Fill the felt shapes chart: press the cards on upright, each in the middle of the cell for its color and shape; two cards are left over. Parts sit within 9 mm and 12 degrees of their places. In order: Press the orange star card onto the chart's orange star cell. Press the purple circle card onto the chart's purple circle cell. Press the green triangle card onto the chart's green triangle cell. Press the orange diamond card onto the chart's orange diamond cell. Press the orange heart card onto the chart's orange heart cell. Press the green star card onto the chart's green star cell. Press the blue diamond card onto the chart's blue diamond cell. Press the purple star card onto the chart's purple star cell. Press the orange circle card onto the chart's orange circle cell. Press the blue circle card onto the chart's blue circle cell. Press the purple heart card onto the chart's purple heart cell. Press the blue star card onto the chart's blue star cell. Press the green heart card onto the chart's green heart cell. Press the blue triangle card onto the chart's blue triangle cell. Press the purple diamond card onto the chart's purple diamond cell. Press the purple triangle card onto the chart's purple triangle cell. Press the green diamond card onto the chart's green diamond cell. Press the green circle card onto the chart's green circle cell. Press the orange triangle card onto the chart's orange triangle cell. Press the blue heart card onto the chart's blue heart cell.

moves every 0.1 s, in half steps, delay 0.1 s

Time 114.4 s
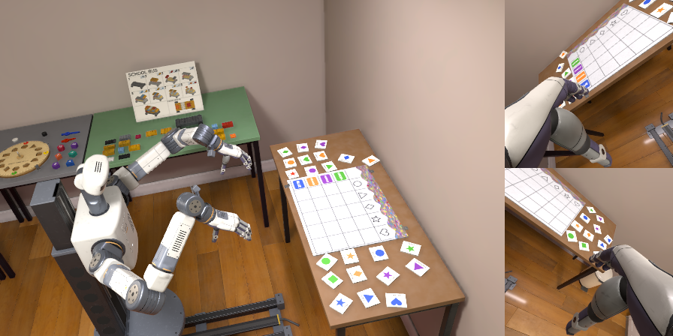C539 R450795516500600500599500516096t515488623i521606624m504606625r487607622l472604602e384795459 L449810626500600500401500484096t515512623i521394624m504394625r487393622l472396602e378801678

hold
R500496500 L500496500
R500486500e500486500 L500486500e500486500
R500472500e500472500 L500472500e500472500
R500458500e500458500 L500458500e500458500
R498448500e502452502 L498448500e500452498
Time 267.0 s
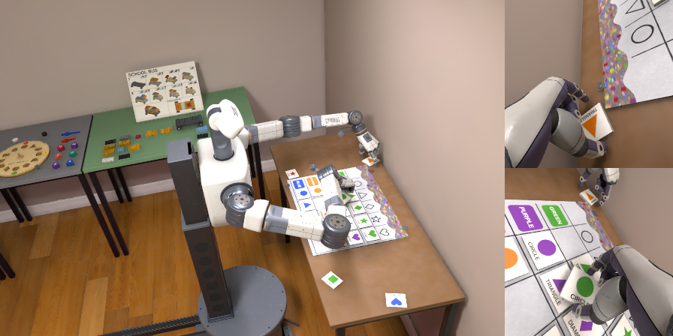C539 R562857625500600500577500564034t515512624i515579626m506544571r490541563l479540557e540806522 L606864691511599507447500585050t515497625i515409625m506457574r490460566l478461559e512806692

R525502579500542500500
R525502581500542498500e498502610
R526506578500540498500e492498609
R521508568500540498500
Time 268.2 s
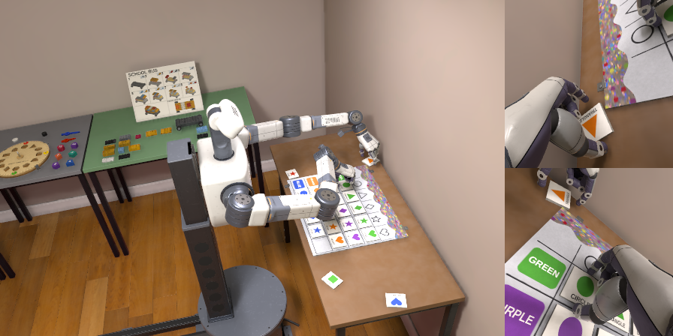C539 R571865650500600500599500516034t515512624i515579626m506544571r490541563l479540557e537811563 L606864690511599507447500585050t515497625i515409625m506457574r490460566l478461559e512805692

Rt500502500 L500514500t500496500i500505500
Rt500501500i500499500 L500524500t500490500
Rt500499500i500501500 L500522498500502500500i500505500
R500498498t500496500i500503500 Lt500498500i500505500
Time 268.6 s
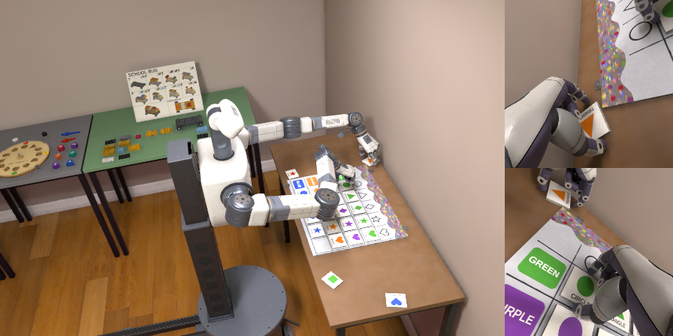C539 R571865650500600500599500516034t515513624i515580626m506544571r490541563l479540557e537811563 L605867690510599507447500585041t515491625i515414625m506457574r490460566l478461559e513806691

R496490499500500502500i500503500 Lt500498500i500505500
R490482498499500504500
R470482495497500512500 Li500503500
R455488490496500518500t500499500i500501500m500500501r500500501l500500501 Lt500497500
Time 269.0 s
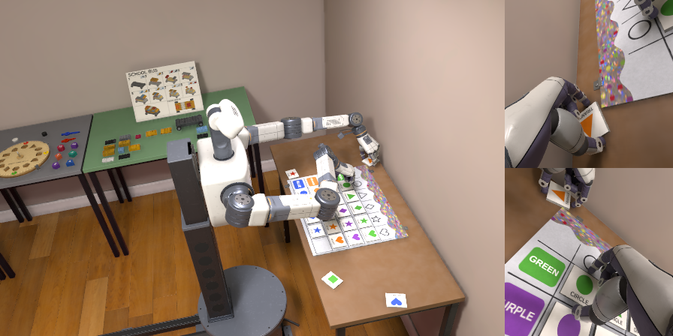C539 R569863650498600500599502516039t515510624i515583626m506544571r490541563l479540557e537811562 L606867690511599507447500585038t515490625i515418625m506457574r490460566l478461559e514806689

R457498490496500518500m500500502r500500502l500500502e503496495 Lt500499500i500503500
R473506494497500512500m500500502e501500496 L500504500m500500499r500500499l500500499
R488524497499500506500m500500502e498508500 Lt501499500i501503500m500500498r500500498
R496534501499500504500r500500501 L500506502l501499498
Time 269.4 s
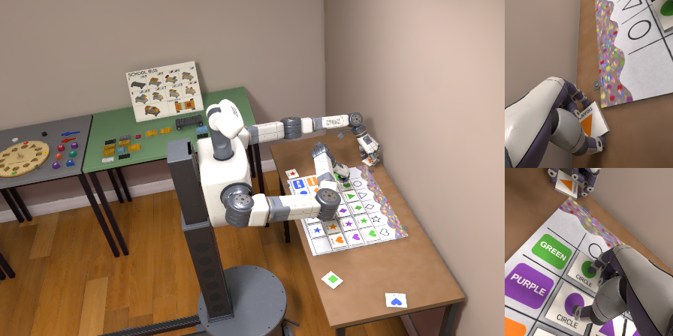C539 R562862648489599498598511516040t515509624i515584626m506544573r490541565l479540559e537810561 L606867690511599507447500585037t514489625i515419625m506457573r490460565l478461559e514806689

R498514500
R498494500 L502504500t500498500i500503500m500500499r500499499
R500488500i502500500 L504504501
Ri501499500 Li500502500m500500499
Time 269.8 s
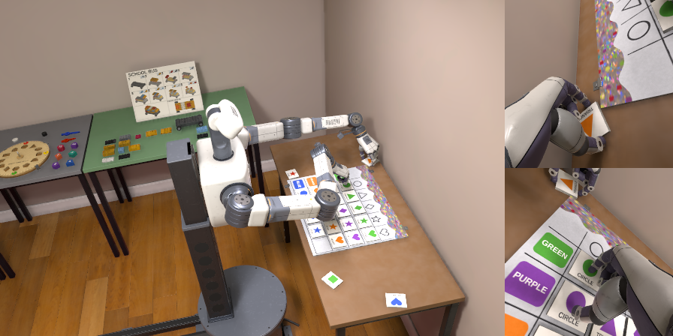C539 R562862648488599498598512516040t515509624i515585626m506544574r490541566l479540559e537811561 L605867690511599507447500585036t515490625i515421625m506457572r490459564l479460557e513806690

Rl500499501
hold
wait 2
L502502502
L501500504
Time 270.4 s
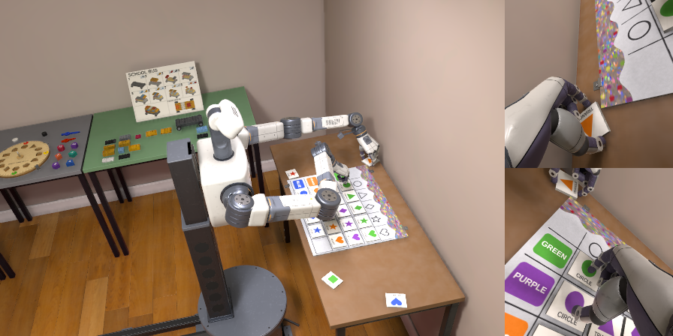C539 R561861648488599498598513516040t515509624i515584626m506544574r490540566l479539560e537810562 L605867690511599507447500585036t515489625i515421625m506457571r490459563l479460557e513806690

L499498506
L494494507t499497500
R500500500 L487484511
L480478518
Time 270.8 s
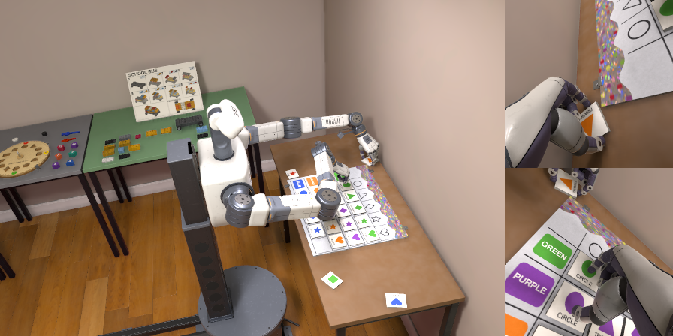C539 R562861648487599498598513516040t515509624i515584626m506544574r490540566l479539560e537810562 L605866691511599507447500585035t515489625i515421625m506457571r490459563l479460557e513806691

L473474519t501498500i500502500
L470476514e457496556
L478482507
hold
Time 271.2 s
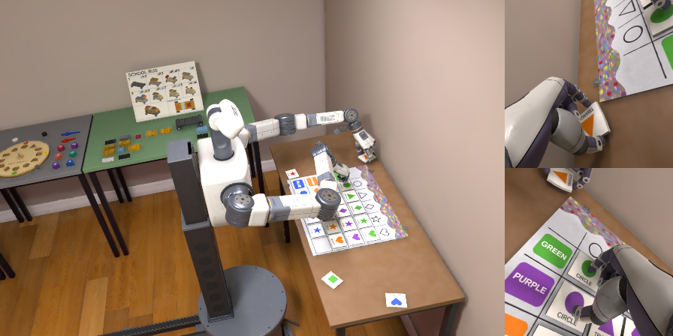C539 R562861648487599498598513516040t515509624i515584626m506544574r490540566l479539560e537810562 L601862694511599507447500585035t515488625i515421625m506457571r490459563l479460557e506807701

hold
Li500503500
hold
R502494492500496500500t500493500i500507500 L497496497500506500500t500497500
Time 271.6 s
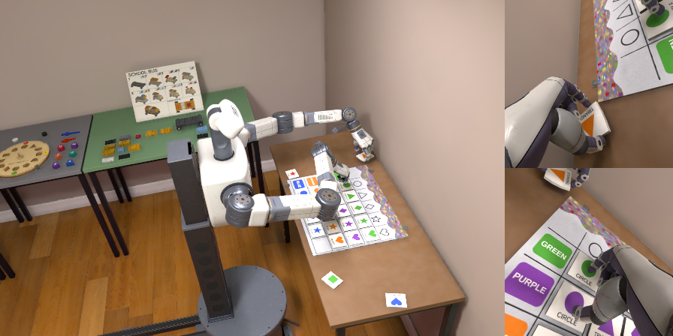C539 R562861648487599498598513516040t515509624i515584626m506544574r490540566l479539560e537810562 L599861694511599507447500585035t515488625i515421625m506457571r490459563l479460557e504806703

R503484478500490498500 L492488490500516500500
R509476453500484498500 L482482480500526500500
R514478429500478498500 L472482469500536500500
R518484410500476498500e517488395 L462488461500540500500
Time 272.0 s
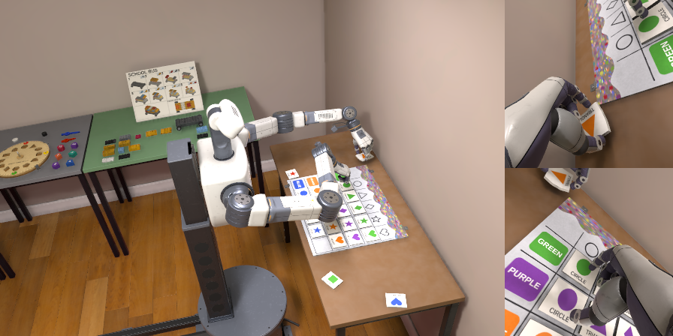C539 R562859644489599497597512521049t515503624i515591626m506544574r490540566l479539560e539809556 L598859693511599506455500589034t515488625i515422625m506457571r490459563l479460557e505806703

R519492396500476498500e511490379 L455494453500540500500
R521496388500476498500e502492373 L454498451500540500500
R520500386500476498500e492494373 L452500450500542500500
R520500386502476498500e483490375 L452502450500542500500
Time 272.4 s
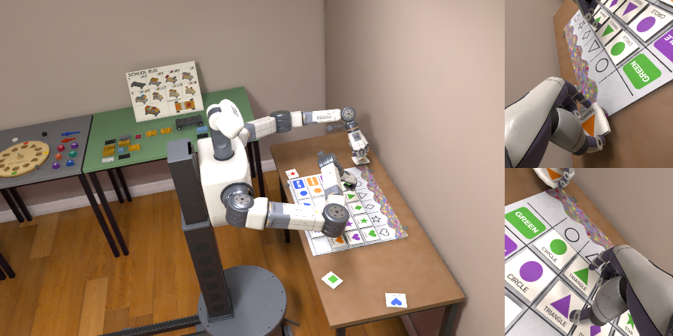C539 R566856625491600496592510537050t515502624i515591626m506544574r490540566l479539560e541807534 L590857684513599503481500598033t515488625i515422625m506457571r490459563l479460557e502807706

R522500386502476500500 L452500450500540500500
R522500384500474500500 L452500448500540502500
R522500386500474498500 L454500451500540502500
R521500388500476498500 L454502451500542502500
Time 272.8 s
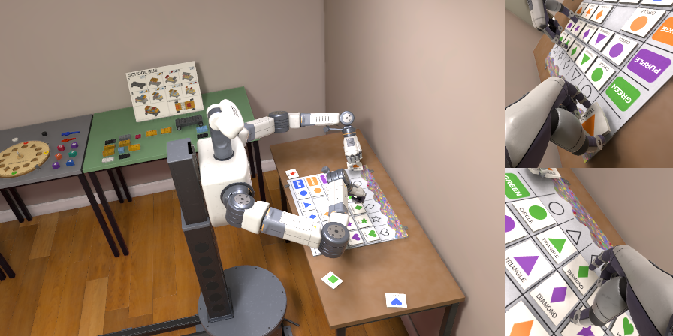C539 R570856603492600495585509552050t515502624i515591626m506544574r490540566l479539560e537806510 L580857674514599499509499600033t515488625i515422625m506457571r490459563l479460557e500808707

R522500386502476498500 L454502451500542500500e498502500
R522500386502476498500 L452500448498542500500e502500498
R522502384502476498500 L452500450498540502500
R522500386500476498500 L452500450500540502500
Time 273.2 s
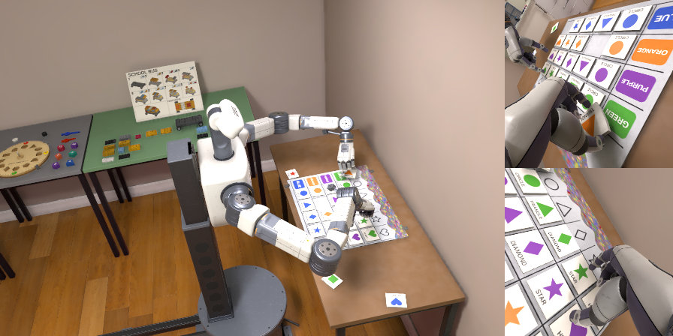C539 R574856580495600496575507566050t515502624i515591626m506544574r490540566l479539560e526803490 L571858664513599496536499593033t515488625i515422625m506457571r490459563l479460557e500809707

R522500386500474498500 L454500451500540500500
R521500388502474498500 L456500449500540500500
R522500384502474498500e451480452 L454500449500542502500
R522500386502474498500 L454500449500542502500
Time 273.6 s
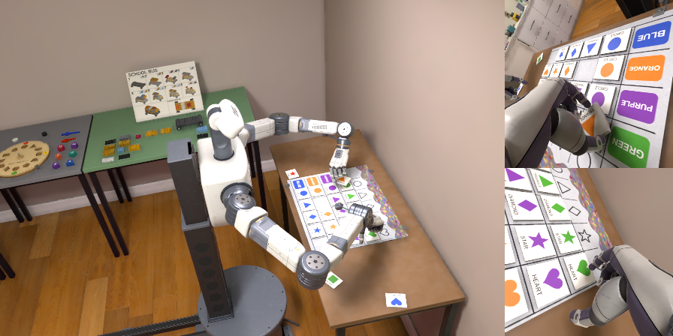C539 R579856558497600496563505577050t515502624i515591626m506544574r490540566l479539560e515800476 L562857654512599492560500580033t515488625i515422625m506457571r490459563l479460557e500810706

R522500384500474498500 L454500449500542500500
R520502386500474500500 L454502449500540500500
R522500386502476500500 L452502448500540502500e514500483
R522500386502476498500 L454502451500540502500
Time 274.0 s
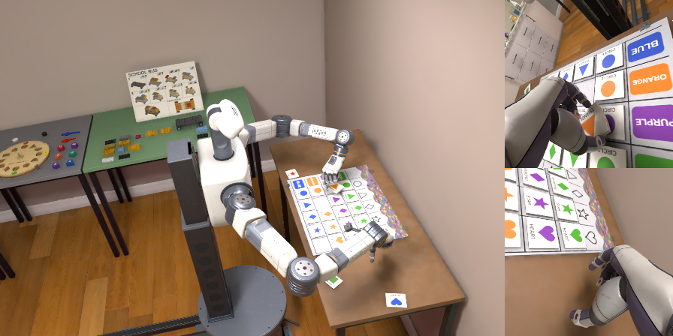C539 R583856536498600497549504587050t515502624i515591626m506544574r490540566l479539560e507798469 L553857644509599489580499560033t515488625i515422625m506457571r490459563l479460557e503812703

R522500386502474498500 L454502449500542500500t499497500
R522502384500474498500 L458504452500540500500
R522506386500474498500 L460508458500540500500
R520512394502474500500 L470514469500534502500
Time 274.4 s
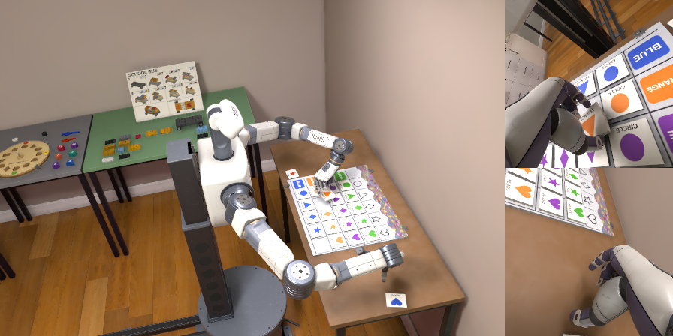C539 R587856513499600498535502594050t515502624i515591626m506544574r490540566l479539560e505799468 L544858634505599487593499536033t514487625i515422625m506457571r490459563l479460557e506812698

R519516408502476500500e532506524 L481520477500528502500e513502478
R514524429500478500500 L490528488500518502500e511492488
R509534449500482498500 L495532495500510500500e507490495
R505534470500488500500 L498526500
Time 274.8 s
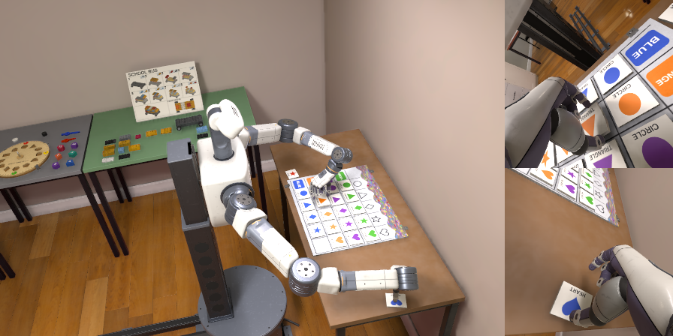C539 R591859495500600500519500598050t515502624i515591626m506544574r490540566l479539560e510800472 L539862629502599486599500517033t514487625i515422625m506457571r490459563l479460557e509813694

R503520486
hold
hold
hold
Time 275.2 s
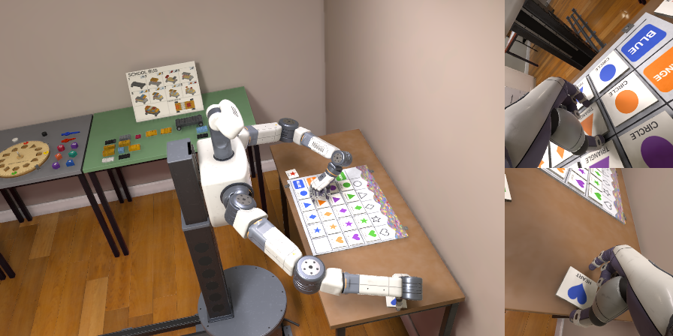C539 R591864491500600500514500599050t515502624i515591626m506544574r490540566l479539560e513802475 L539865629502599486599500515033t514487625i515420626m506457571r490459563l479460557e509812694

hold
hold
R502502500
Lt501498500i500505500
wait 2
R500512498t500506500i500495500 Lt501499500i500503500
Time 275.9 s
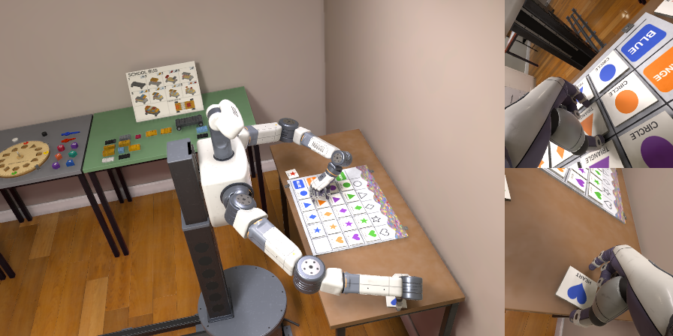C539 R591864491500600500514500599050t515502624i515591626m506544574r490540566l479539560e513803475 L539865629502599486599500515033t514487625i515421626m506457571r490459563l479460557e509812694

R500524498t500502500i500499500 Li500501500
Rt500503500i500498500m500500499r500500499l500501499 Lt500501500i500499500
R502510500t500505500i500496500m500500501r499500500 L502500500t500504500i500496500
Rm500500501 L504492499500498500500i500496500
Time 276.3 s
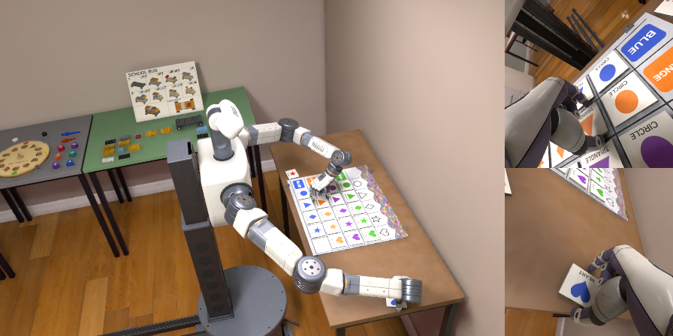C539 R591867491500600500514500599046t515505624i515589626m506544574r490540566l479539560e514804476 L539865629502599486599500515033t514487625i515420626m506457571r490459563l479460557e509812694

Rt500504500i500496500r500500501l500500501 L513484499501498496500t500505500
Rt500504500i500495500 L533482491501498488500i500497500
L551488485502498482500m500500501r500500501
Rt500501500i500498500m500500499l501500500 L547498484502500482500t501500500m500500502l500500501
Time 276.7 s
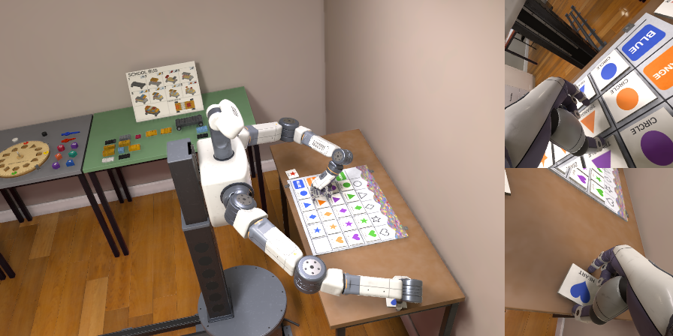C539 R591867491500600500514500599038t515511624i515585625m506544575r490540566l478539560e514804476 L541862628506599487599497516039t514490625i515416626m506457571r490459563l479460557e510811693

Rt500501500i500498500m500500498r500500498l501500498 L533506489503500488500m500500502r500500502l500500502
Rt500501500m500500497 L515524495501500494500m500500502
R500504500i500497500r500500497l500500498 L504534499r500501501l500501501
Rt500502500 L500516500i500502500
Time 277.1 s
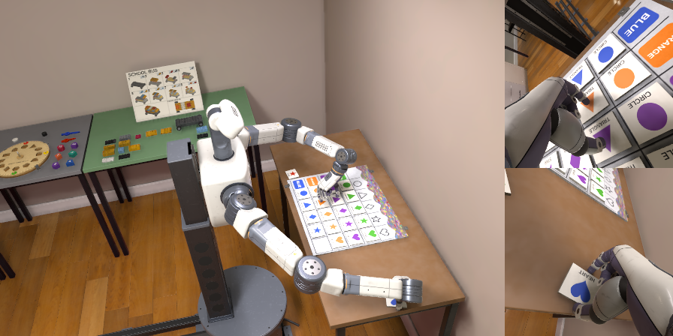C539 R591867491500600500514500599036t515513624i515583625m506544573r490540565l479539558e514804476 L549862626514598488598488516040t515491625i515415626m506457573r490459565l479460559e512810690

R504502501i500498500m500500499 L502496500i501501500e501490504
L504490501
Ri500498500 L502490500
Rt500503500
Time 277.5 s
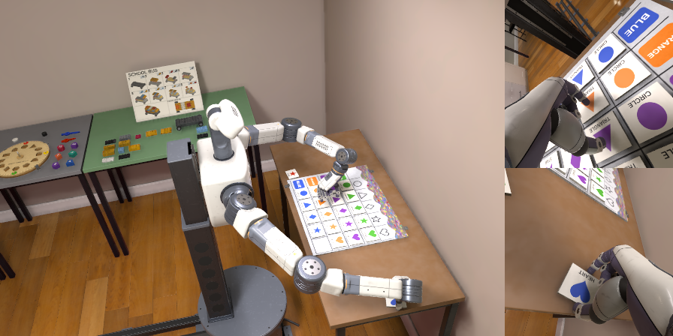C539 R591867491500600500514500599035t515513624i515582625m506544571r490540563l479539557e514804476 L549862626513598488598489516039t515490625i515416625m506457574r490460566l479461559e513809690

hold
hold
Rt500502500i500497500
L500498502t500506499i500493500
L498490510502494500500t500507499i500492500
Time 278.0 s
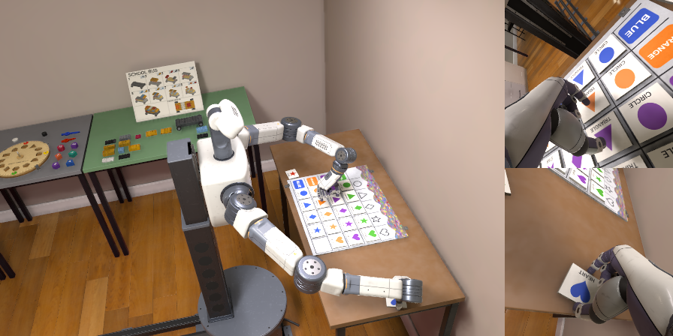C539 R591867491500600500514500599034t515513624i515582625m506544571r490540563l479539557e514804476 L549861626514598488598488516039t515490625i515417625m506457574r490460566l479461559e512809690

R500498500 L496480520502490502500t500506500
R500494500 L492476535502484502500
R500486500500498500500 L489480549501482504500
R492472508500488500500 L484488562503480505500
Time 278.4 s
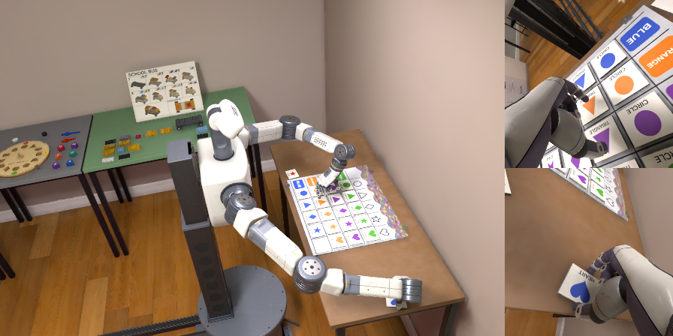C539 R591866491500600500514500599034t515513625i515581625m506544571r490540563l479539557e514804476 L548858630514598490597488522050t515498624i515409625m506457574r490460566l479461559e511807694

R486460517500478500500 L483494568503482505500
R475460531500468498500t500503500i500498500 L480494569503482505500
R466468542500462500500t500504500i500495500m500500503r500500503l500500502 L482488570501482504500
R458480552500458500500t500504500 L482484572501480504500e458484550
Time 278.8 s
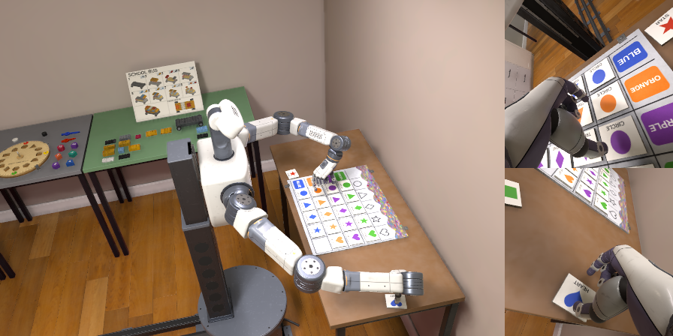C539 R589860494500600500501500600031t515516625i515579625m506544571r490540563l479539557e513801475 L545856642512599493594491534050t515498625i515409625m506457574r490460566l479461559e504807704

R462490549500466500500t500504500i500495500 L485486558502484502500
R477498530500480500500t500504500i500495500m500500501 L493492533
R492500508t500504500i500495500
Rt499504500i499495500
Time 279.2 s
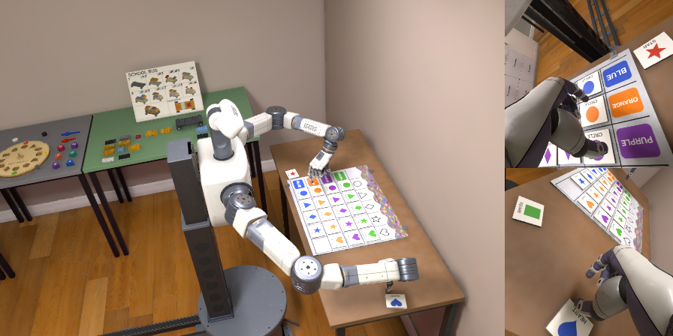C539 R582857502501600499479501598022t516521625i515572626m506544574r490540566l478539559e511801473 L542854654511599495590492543050t515498625i515409625m506457574r490460566l479461559e497804711

Rt499504500i499495500 L500500498
R500500500t500505500i500494500
Rt500505500i501494500
R500500500t500505500i501494500
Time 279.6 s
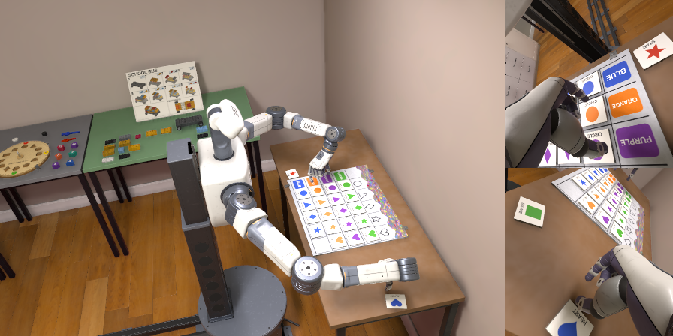C539 R582857502500600500478500598014t515525625i515566626m506543574r490540566l478539559e511801473 L542854654511599495590492543050t515498625i515409625m506457574r490460566l479461559e497804711

Rt500505500i501494500
Rt500505500i500494500
Rt500505500i500494500
Rt500505500i501494500
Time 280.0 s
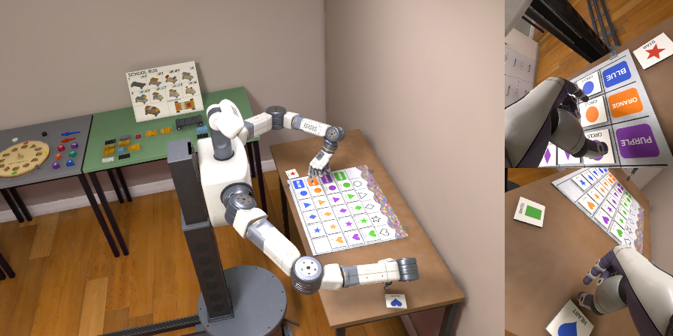C539 R582857502500600500479500598004t515532625i516559626m506544574r490540566l478539559e511801473 L542853654511599495590492543050t515498625i515409625m506457574r490460566l479461559e497804711

Rt500505500i501494500
Rt500496500i500502500 L500500502
R503502497500504500500t499483500i498521500 L497496514500496502500
R506504491500510500500t499471500i498532500 L493492529502490502500
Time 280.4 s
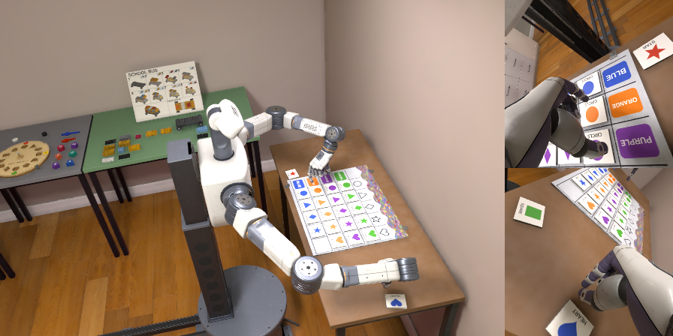C539 R582857502500600500479500598000t515536625i517553626m506544574r490540566l478539559e511801473 L542853654511599495590492543050t515498625i515409625m506457574r490460566l479461559e497804711

R510508484500514500500t500472499i499532498 L489486551501486504500
R515510479500518500500i500520498 L482480570501484504500
R518514473500518500500 L479474585503482507500
R521514472500518500500t500497500 L477472595503482507500
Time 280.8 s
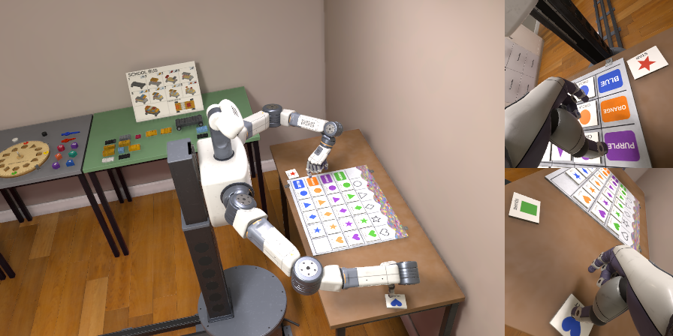C539 R584859500500600500487500599046t515505624i515588626m506544574r490540566l478539559e511801473 L540851662509600496586494550050t515498625i515409625m506457574r490460566l479461559e491803716

R523512470500518500500 L476472599503484507500e446474539
R523510470500518500500 L475472601501484504500
R520508474500518500500 L475472601501482506500
R515508477500518500500 L476472599501482506500
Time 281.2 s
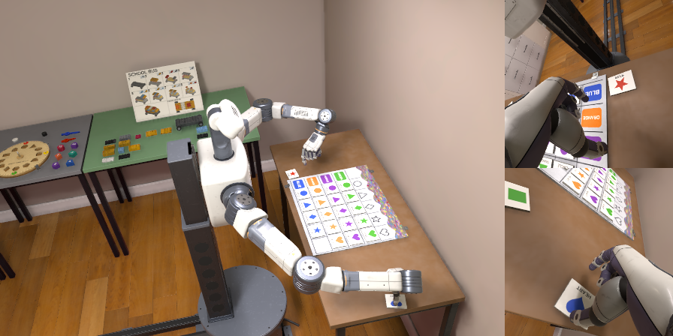C539 R588861494500600500499500600050t515502624i515591625m506544574r490540566l478539559e513802475 L535846681506600499580496560050t515498625i515409625m506457574r490460566l479461559e481799724

R512510482500514500500 L478476589503484507500
R508512490500510500500 L481480576503486505500
R505510495 L486486552501486504500
L492490535501490504500
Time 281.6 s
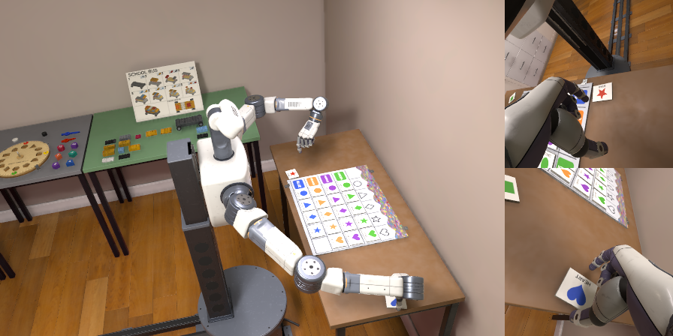C539 R591863490500600500509500600050t515502624i515591625m506544574r490540566l478539559e514803476 L530841699502600500573499568050t515498625i515409625m506457574r490460566l479461559e472796728

L496494518
L499498506
hold
hold
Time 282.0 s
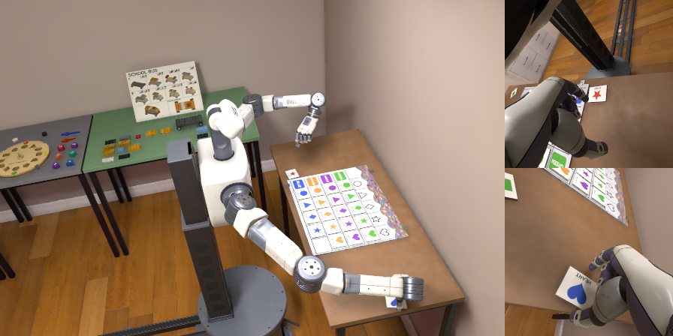C539 R591864490500600500510500600050t515502624i515591625m506544574r490540566l478539559e514803476 L529839704500600500570500572050t515498625i515409625m506457574r490460566l479461559e470795729

hold
hold
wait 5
R500514500t500511500i500494500
R500524500498502500500
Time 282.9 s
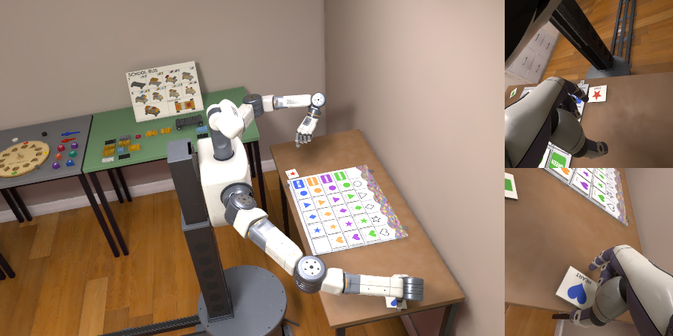C539 R591864490500600500510500600050t515502624i515591625m506544574r490540566l478539559e514803476 L529839704500600500570500572050t515498625i515409625m506457574r490460566l479461559e470795729

R500522500t500505500i500494500
Rt500503500i500494500
Rt500501500i500497500m500500499r500500499
Ri500497500m500500498r500500498l501500499
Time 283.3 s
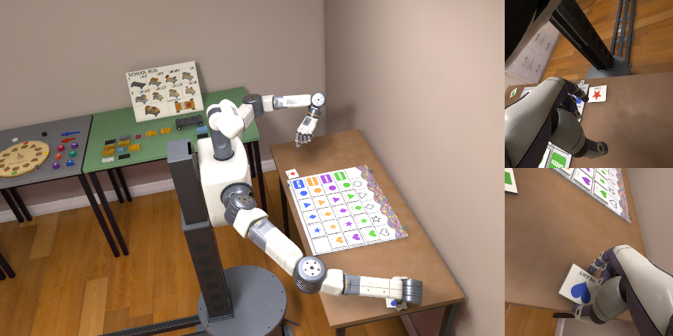C539 R591867490500600499511501599037t515511624i515583625m506544574r490540566l478539559e514805476 L529839704500600500570500572050t515498625i515409625m506457574r490460566l479461559e470795729

Rt500502500i500498500m500500498r500500498l501500498
Rm500500498r500500498
Rt500502500i500497500l500500499
hold
R500500498t500502500
R500496498
R500490500
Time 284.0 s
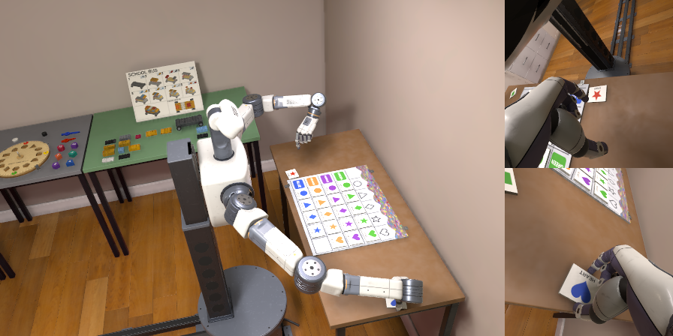C539 R591867490500600499511501599035t515513624i515582625m506544571r490540563l479539557e514805476 L529839704500600500570500572050t515498625i515409625m506457574r490460566l479461559e470795729

R497480505500494500500
R489466512500484500500t500503500
R480458524500472500500
R471462539500464500500
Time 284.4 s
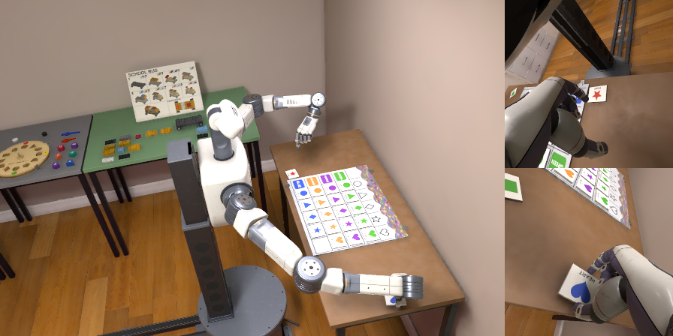C539 R590862491500600499504501600034t515513625i515581625m506544571r490540563l479539557e513803476 L529839704500600500570500572050t515498625i515409625m506457574r490460566l479461559e470795729

R462474549502460500500i500497500e492488492
R454486557502458500500t500502500i500497500m500500499e492490490
R449494560500458500500e490494490
R449498562500458500500t500504500i500495500m500500503r500500503l500500502e492498492
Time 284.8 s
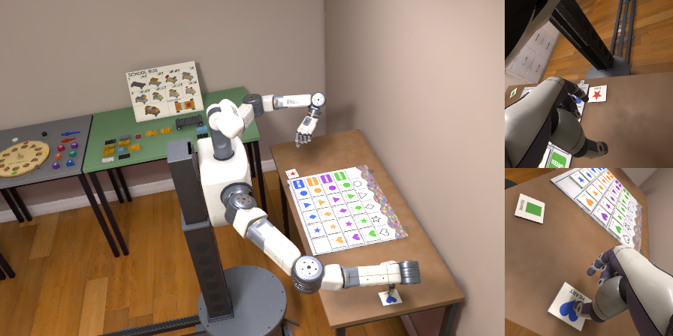C539 R582857501500600500477500597030t515516625i515578625m506544571r490540563l479539557e512801474 L529839704500600500570500572050t515498625i515409625m506457574r490460566l479461559e470795729

R452500557500462500500t500504500
R469500538502476502500t500504500i500495500
Rt500504500i500496500
Rt500504500i500496500
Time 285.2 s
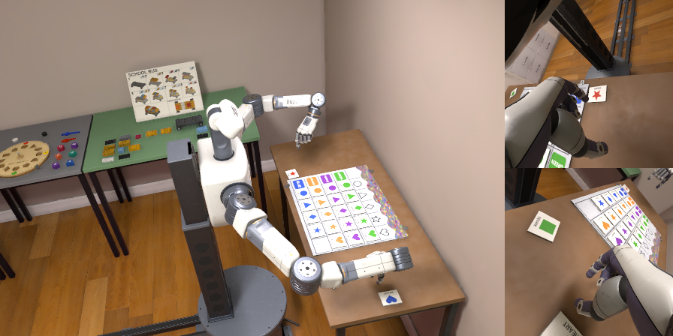C539 R574857510500600500457501590023t515520625i515573625m506544574r490540566l479539559e510801472 L529839704500600500570500572050t515498625i515409625m506457574r490460566l479461559e470796729

R502502498500500500500t500504500i500496500
Rt500505500i500496500
R500500500t500505500i500496500
Rt500505500i500496500
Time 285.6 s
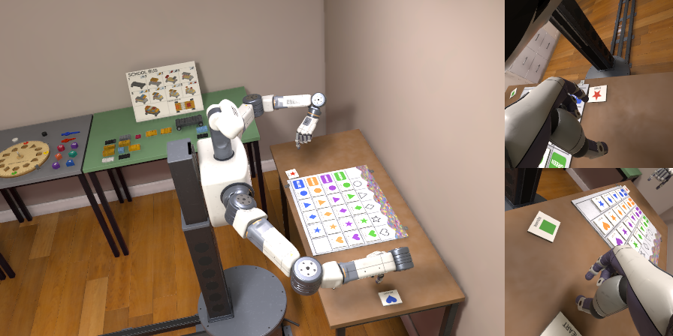C539 R574857510500600500457500590015t515526625i515568625m506544574r490540566l479539559e511801473 L529839704500600500570500572050t515498625i515409625m506457574r490460566l479461559e470795729

Rt500505500i500495500
Rt500505500i500495500
Rt500505500i500495500
Rt499505500i500495500
